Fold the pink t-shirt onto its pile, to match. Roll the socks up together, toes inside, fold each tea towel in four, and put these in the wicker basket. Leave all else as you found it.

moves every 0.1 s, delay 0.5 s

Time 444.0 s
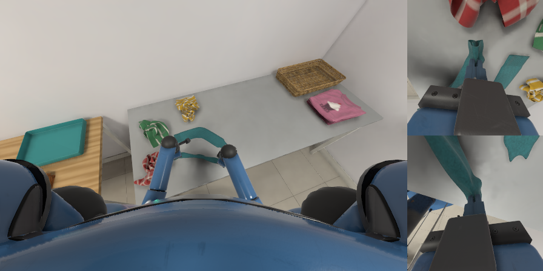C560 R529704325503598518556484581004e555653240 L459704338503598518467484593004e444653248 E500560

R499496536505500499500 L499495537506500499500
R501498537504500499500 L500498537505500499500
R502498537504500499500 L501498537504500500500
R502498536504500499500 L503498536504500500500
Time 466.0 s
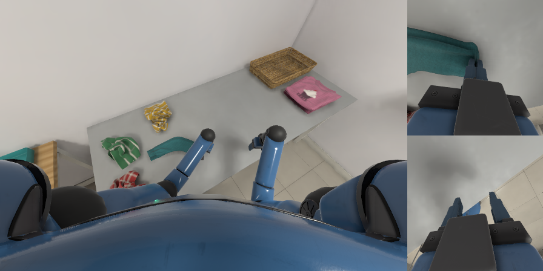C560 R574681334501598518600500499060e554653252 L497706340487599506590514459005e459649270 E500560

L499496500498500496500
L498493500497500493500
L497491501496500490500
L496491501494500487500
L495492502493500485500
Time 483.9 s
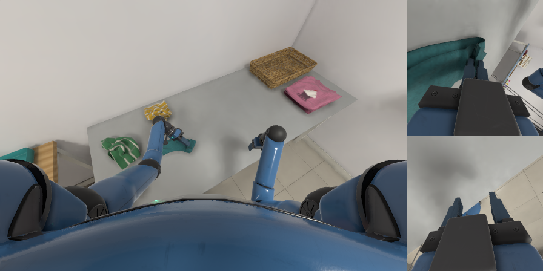C560 R574681333500598518600500499060e554653252 L474701350570564468558423473022e440642291 E500560

hold
hold
hold
hold
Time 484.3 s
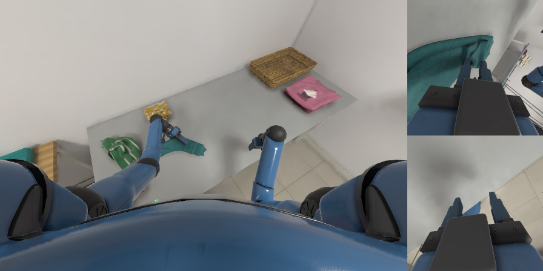C560 R574681333500598518600500499060e554653252 L471698351570564468558423473021e439641293 E500560

hold
L501499500
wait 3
L500498500500500502528
L500496500501500505500
L500493500503500507500
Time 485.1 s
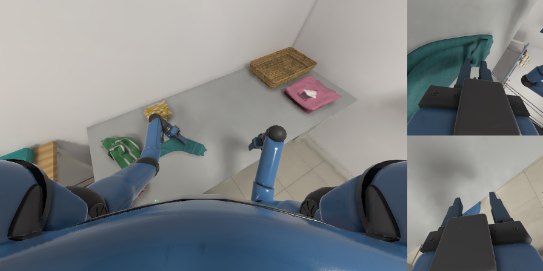C560 R574681333501598518600500499060e554653252 L470698351570564468558423473021e439641293 E500560

L500491499505500510500
L501489499506500512500
L501489499506500514500
L501492499507500515500
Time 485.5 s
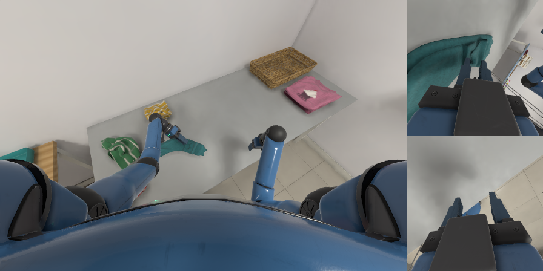C560 R574681333501598518600500499060e554653252 L471697351567567468561426473022e440642292 E500560

L502495499507500515500
L502499499506500515500
L503501499506500515500
L503501498507500515500
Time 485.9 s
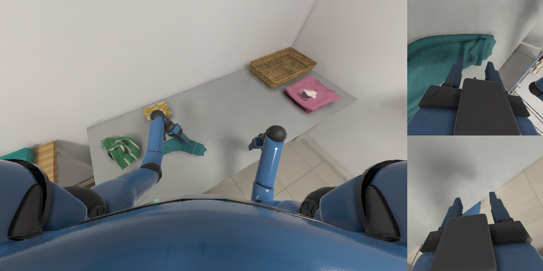C560 R574681333501598518600500499060e554653252 L471693351554580475573440467049e443645286 E500560

L504501498507500515500
L505502498507500515500
L505501498507500515500
L505501498507500515500
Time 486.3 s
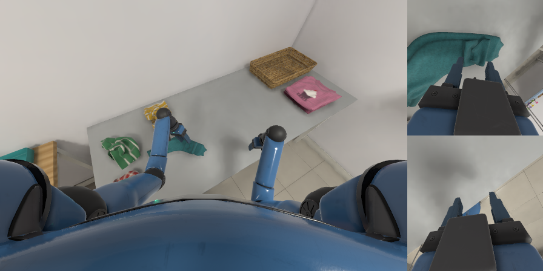C560 R574681333501598518600500499060e554653252 L472692351531594485586465462049e447647281 E500560

L506501497506500514500
L506501497505500513500
L506501498505500511500
L504501498504501508500
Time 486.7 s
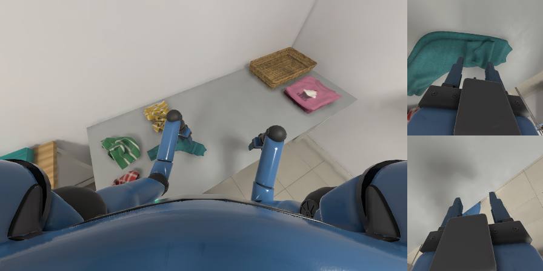C560 R574681333501598518600500499060e554653252 L474692350509600496591490459049e450649276 E500560

L502500498502500505500
L501500499501500503500
hold
hold
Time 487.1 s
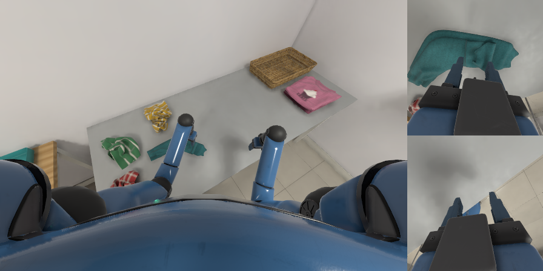C560 R574681333501598518600500499060e554653252 L476693349492600503591509459049e454649273 E500560

L503500498500500499482
L507500497
L511501495500500499500
L515501493499500499500
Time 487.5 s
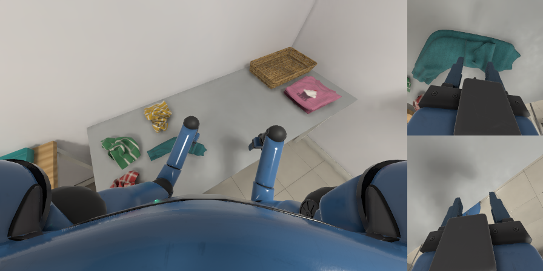C560 R574681333500598518600500499060e554653252 L477693348487599506590515459049e455649272 E500560

L519502491499500498500
L522503490499500498500
L523505489499500498500
L522507490499500497500
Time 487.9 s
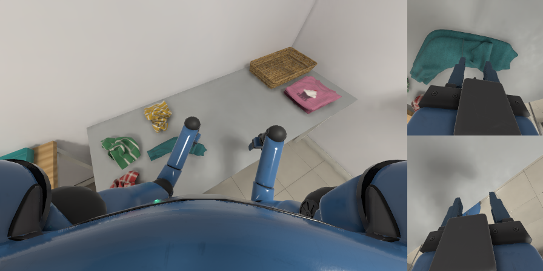C560 R574681333501598518600500499060e554653252 L480693347488599506590514459031e455650272 E500560

L518513491499500497500
L514517493
L509518496500500498500
L506517498
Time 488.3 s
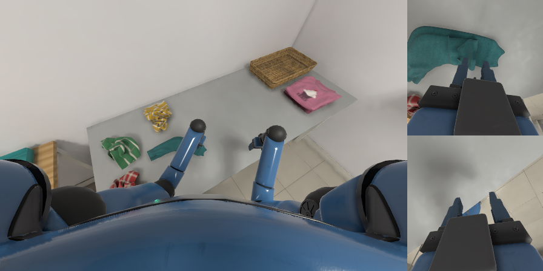C560 R574681333501598518600500499060e554653252 L489695343490599504591511459031e457650271 E500560

L503513498
L501508499
hold
hold
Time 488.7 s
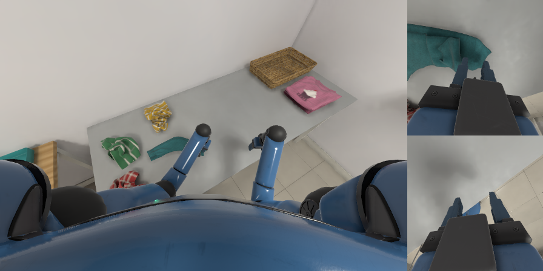C560 R574681333500598518600500499060e554653252 L495701340493600503591508459031e458650270 E500560

hold
L500500500499500500500
hold
L500501500
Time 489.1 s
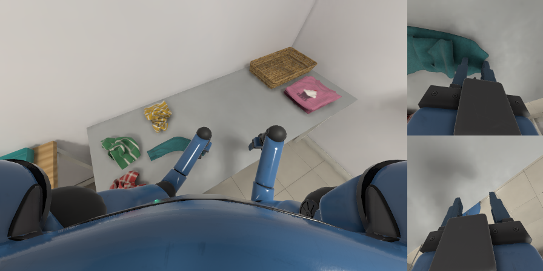C560 R574681333500598518600500499060e554653252 L496706339494600503591507459031e458650269 E500560

L500503500
L500503500
L500503500
L500503500
L499503500
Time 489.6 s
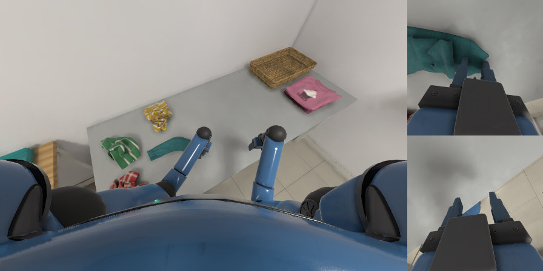C560 R574681333500598518600500499060e554653252 L496706340494600503591507459031e458650270 E500560

hold
hold
hold
L500503500500500500497
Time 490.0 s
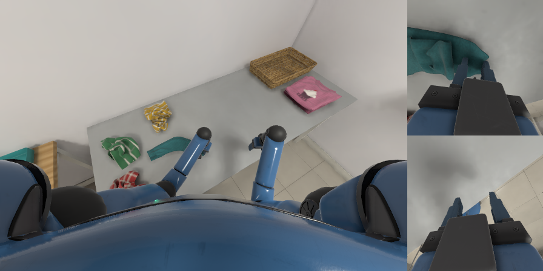C560 R574681334501598518600500499060e554653252 L496707340494600503591507459031e458650270 E500560

hold
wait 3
L499502499500500501497
hold
L499503500500500500497
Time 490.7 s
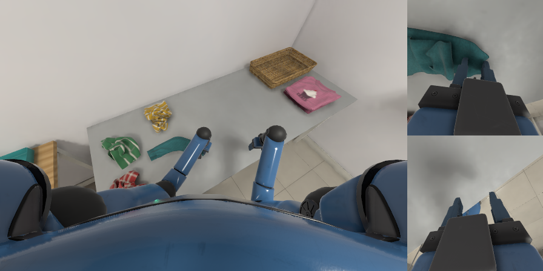C560 R574681334501598518600500499060e554653252 L496707340495600503591506459031e458650270 E500560

hold
L499503499500500500497
hold
L499503499500500501497
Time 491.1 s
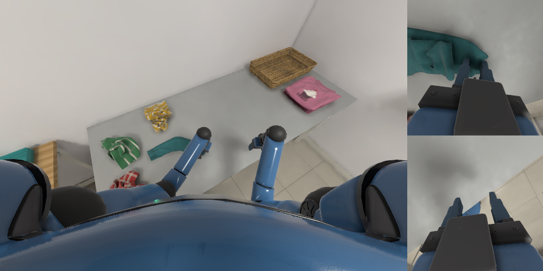C560 R574681334500598518600500499060e554653252 L496707340494600503591506459026e458650270 E500560

hold
L499503499500500500497
hold
L499502499500500501497
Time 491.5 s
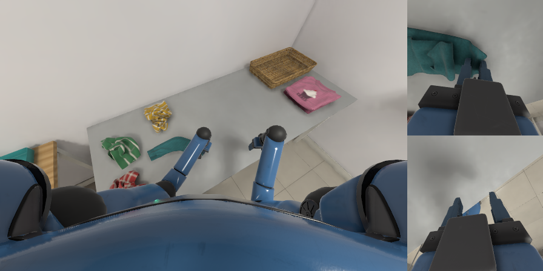C560 R574681334500598518600500499060e554653252 L496707340495600503591506459020e458650270 E500560

hold
L499503500500500500497
hold
L499503499500500500497
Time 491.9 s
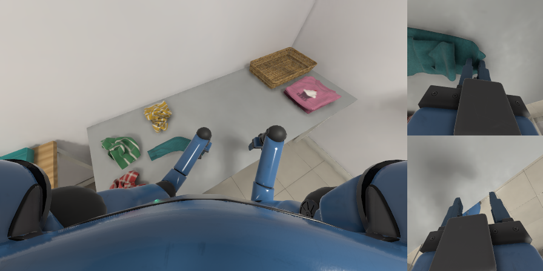C560 R574681334500598518600500499060e554653252 L496707340495600503591506459015e458650270 E500560

hold
L500503499499500500497
hold
hold
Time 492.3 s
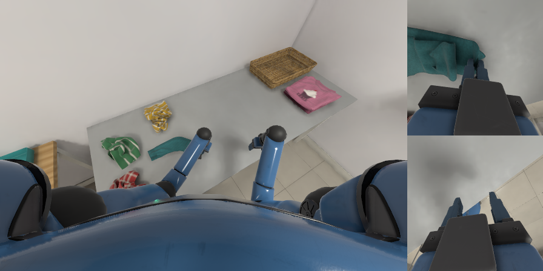C560 R574681334500598518600500499060e554653252 L496707340494600503591507459009e458650270 E500560

hold
L499502500
L499500500
L500498499
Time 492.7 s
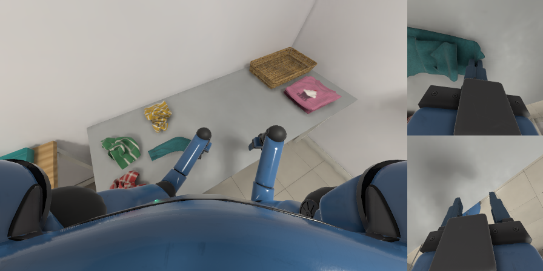C560 R574681334501598518600500499060e554653252 L496707340494600503591507459004e458650270 E500560

hold
hold
hold
L499497500500500499500
L498494501499500497500
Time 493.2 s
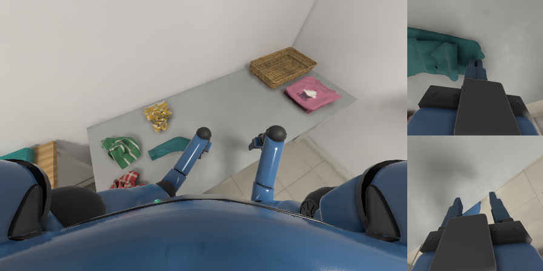C560 R574681333500598518600500499060e554653252 L496707340494600503591506459004e458650270 E500560

L497492502498501495500
L496489502497501493500
L494487503495500490500
L492487504494500488500
L490488505494500486500
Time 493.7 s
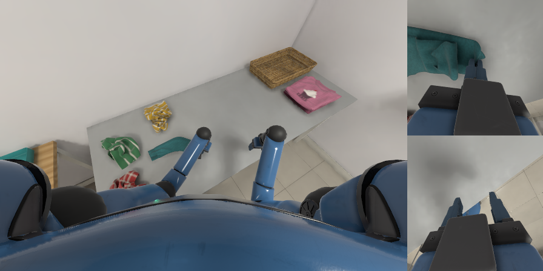C560 R574681333500598518600500499060e554653252 L495706340495600502591505459004e457650270 E500560

L489490505493500485500
L488492505493500484500
L488494505493500484500
L488497505493500485500
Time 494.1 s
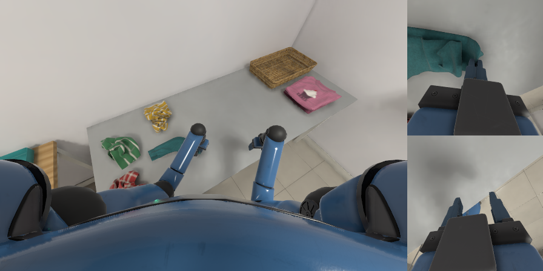C560 R574681333500598518600500499060e554653252 L493701341508600497590491458004e455650271 E500560

L487499506493500485500
L487502506493500485500
L487505505493500485500
L487507506493500485500
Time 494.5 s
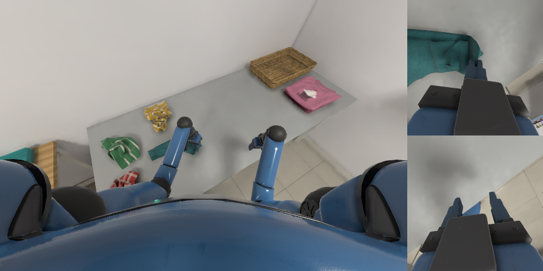C560 R574681333500598518600500499060e554653252 L488697343531594487585466460004e450649274 E500560

L488508506494500486500
L489508505495500489500
L491507503496500491500
L494505502497500494500
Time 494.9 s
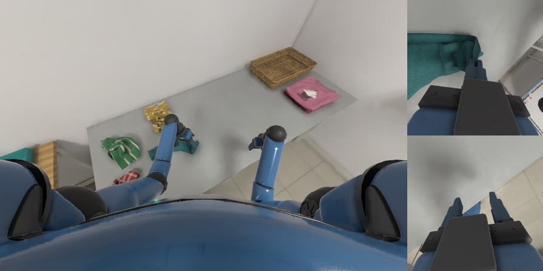C560 R574681333500598518600500499060e554653252 L483697346551583477575444465004e446647280 E500560

L497504501498500497500
L499502501
hold
hold
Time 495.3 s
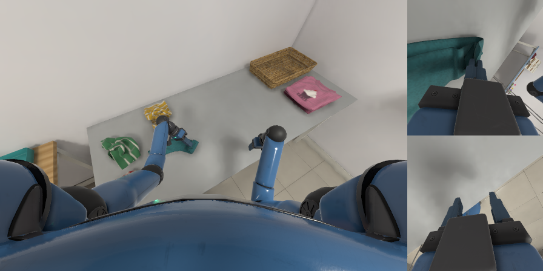C560 R574681333500598518600500499060e554653252 L477701348567567469561426472004e442644288 E500560

hold
L500500499500500499500
hold
hold
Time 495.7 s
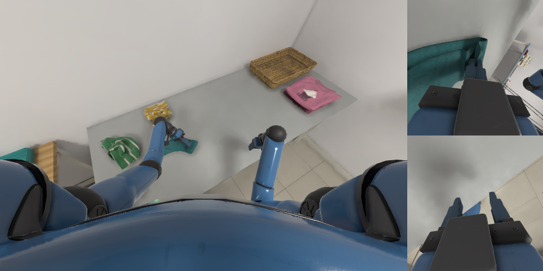C560 R574681333500598518600500499060e554653252 L476702349569565468559424473004e441643290 E500560

hold
hold
hold
hold
hold
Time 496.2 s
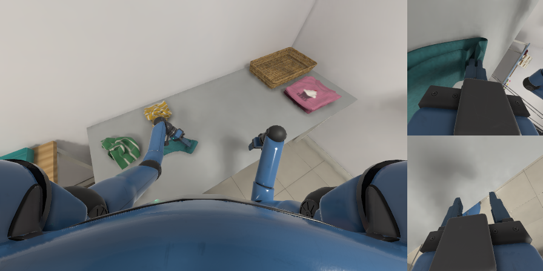C560 R574681333500598518600500499060e554653252 L477702348570564468558423473004e441643290 E500560

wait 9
L499500500
L497500502
L494501503
L492501503
L492501503500499500500
L493501503
L493501503
hold
hold
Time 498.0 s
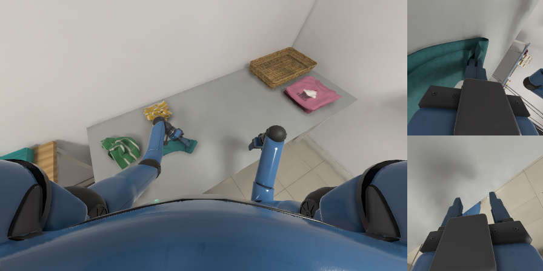C560 R574681333500598518600500499060e554653252 L474702349570564468558423473004e440642292 E500560

L500500500
hold
L500500500500500500512
L499499501
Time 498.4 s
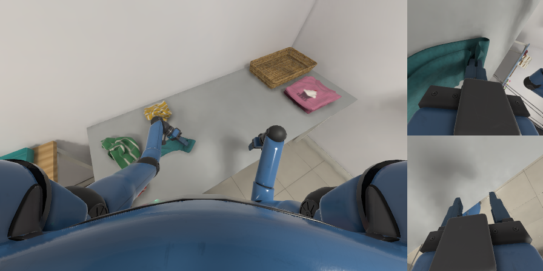C560 R574681333500598518600500499060e554653252 L472703351570564468558423473004e439641293 E500560

L498498502
L496497502
L495497502
L494496503
L493496503
L492497503
L492497503
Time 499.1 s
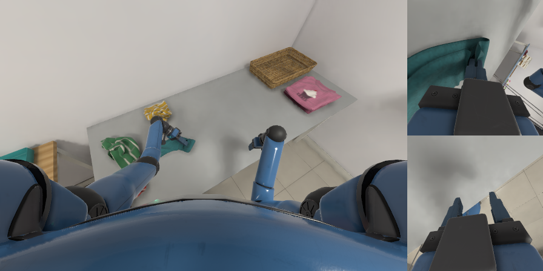C560 R574681333500598518600500499060e554653252 L471702351570564468558423473013e439641294 E500560

L492495504
L492494504
hold
L499499500
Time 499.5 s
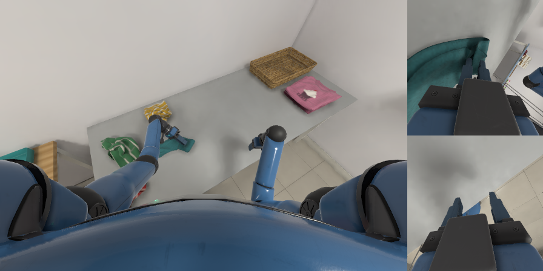C560 R574681333500598518600500499060e554653252 L468701352570564469558423473016e438640295 E500560

hold
hold
hold
hold
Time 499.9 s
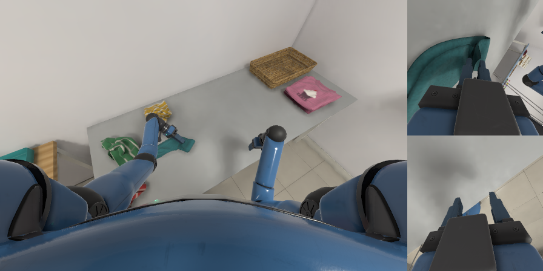C560 R574681333500598518600500499060e554653252 L465699354570564469558423473016e436639297 E500560

L500498500501501502534
L500495499502500504500
L501491499503500507500
L502489499504500510500
L503488499505500513500
L503487498506500514500
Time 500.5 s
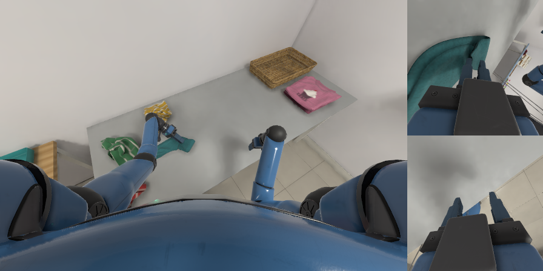C560 R574681333501598518600500499060e554653252 L465699354569565468559424473016e437639296 E500560

L503489498506501515500
L504494498506500515500
L504498498507500515500
L505501498507500515500
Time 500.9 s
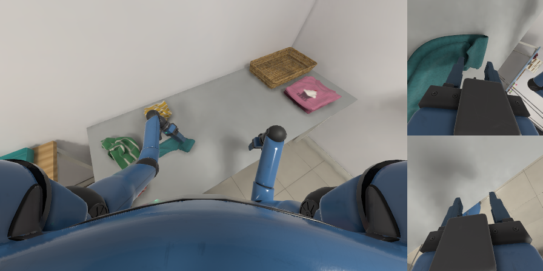C560 R574681333501598518600500499060e554653252 L465695354559577473570436468050e440643290 E500560

L506502497506500515500
L506501497506500515500
L506501497507501515500
L507501497507500515500
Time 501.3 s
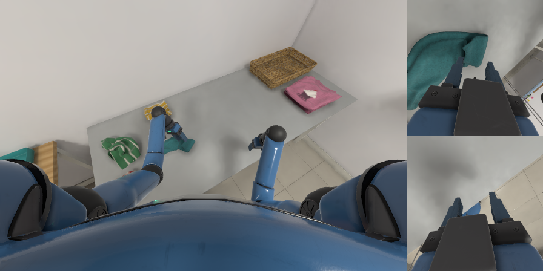C560 R574681333501598518600500499060e554653252 L467691353536592483583460462050e444646284 E500560

L508502496507500515500
L508501496507500514500
L508501496506500513500
L507501497505500511500
